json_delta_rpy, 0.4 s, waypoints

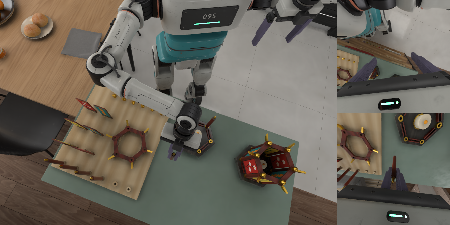R 590 -190 996, 30 -17 -94, 49 87 0, 15. L 241 236 1183, 0 0 -100, 0 100 0, 128. Base. Camera 674 -260 1772, -32 10 -94, 16 99 5

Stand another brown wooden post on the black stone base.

{"right": {"position": {"x": -36.4, "y": 141.3, "z": 7.2}, "rotation": {"roll": 0.2, "pitch": 0.1, "yaw": 0.1}, "grip": 0.00}, "left": {"position": {"x": 0.1, "y": 0.0, "z": 0.0}}}
